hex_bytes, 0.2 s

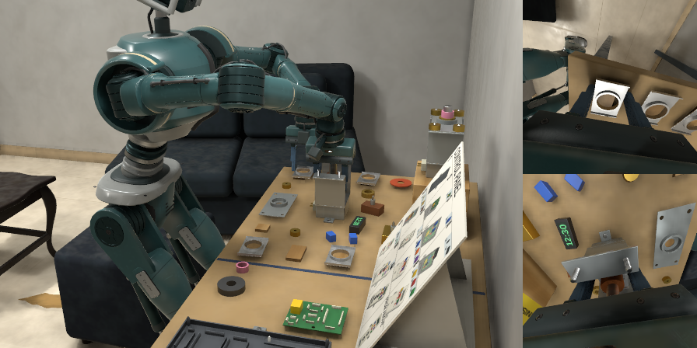R 157 563 1351, 6 98 17, -96 1 29, 53. L 112 630 1645, -5 99 -16, 96 1 -27, 53. Base. Camera 649, -1 37 93, 100 3 0

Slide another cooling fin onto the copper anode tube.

80C80383B8008008009BE8008008008008008009C3800800800
